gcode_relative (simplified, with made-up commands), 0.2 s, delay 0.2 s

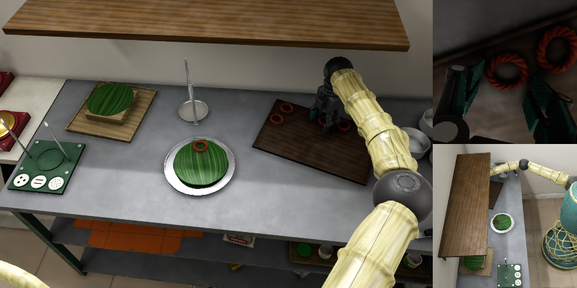R 978 -438 27, 1 0 -100, -82 -58 -1, 64. Base. Camera 106 -189 958, 61 10 -78, 12 -99 -4

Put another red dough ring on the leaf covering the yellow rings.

G91 G1 X0.1 Y0.6 Z0.2 A-0.4 B0.3 C0.0 S49.5
